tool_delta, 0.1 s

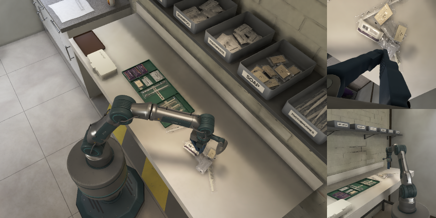R 194 1307 674, 0 100 1, 88 0 -48, 0. Base. Camera 1422, 0 81 58, 100 0 0

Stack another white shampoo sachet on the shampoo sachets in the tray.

R484519498499499524500
